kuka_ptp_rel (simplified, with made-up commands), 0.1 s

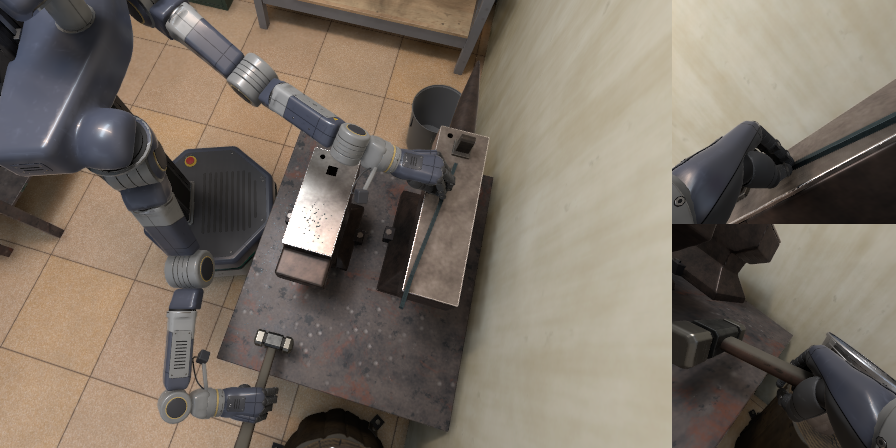R joints 81 37 18 47 50 -86 -90, 275 -674 564, 41 3 -91, 90 -17 40, 0, tips 13 42 120, 19 57 126, 6 40 76, -10 35 68, -23 36 63. L joints -42 80 -13 17 -36 -36 53, 706 -276 848, 55 -17 -81, -78 24 -58, 0, tips 13 -44 124, 21 -52 126, 4 -53 125, -12 -46 121, -28 -49 109. Torso joints 354. Camera 447 -604 1646, 3 32 -95, 100 -8 0

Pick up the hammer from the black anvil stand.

R: PTP_REL {A1 -1.32, A2 -0.03, A3 0.15, A4 3.67, A5 0.13, A6 -1.15, A7 4.10}
R: GRIP(0.2)
R: SET_thumb({thumb_x 1.4, thumb_y 9.9, thumb_z -7.4})
R: SET_index({index_x 1.5, index_y -9.7, index_z -8.7})
